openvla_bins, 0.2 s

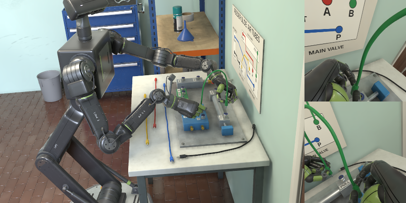R 226 35 1813, 66 23 72, 67 25 -70, 0, tips 20 38 105, 20 60 107, 6 45 62, -10 43 56, -22 42 51. L 344 13 1835, -16 94 -30, -96 -7 27, 2, tips 18 -36 107, 20 -59 107, 6 -45 62, -10 -43 56, -22 -42 51. Base. Camera 1802, -8 -89 -46

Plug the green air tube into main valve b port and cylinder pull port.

134 125 135 128 132 120 0 128 128 128 128 128 128 128 128 128 128 128 128 128 128 128 124 134 118 131 128 127 0 128 128 128 128 128 128 128 128 128 128 128 128 128 128 128 128 128 128
